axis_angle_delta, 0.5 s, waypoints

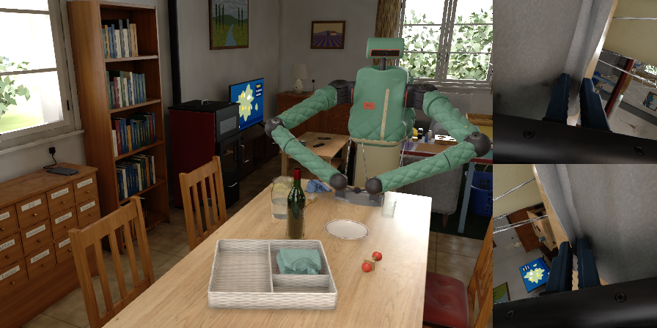R 558 -81 21, -86 -4 -50, 50 2 -87, 8. L 551 87 22, -86 -4 -50, -50 -2 86, 14. Base. Camera 2655 321 811, -87 -40 -30, -42 91 0

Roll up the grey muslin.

right position: 0.5 0.1 1.0; rotation: 0.11 -0.99 0.00 3.9; gripper: 2.3
left position: 0.6 0.0 0.8; rotation: 0.12 -0.99 0.00 3.8; gripper: 2.2
base: 0.0 0.0 0.0
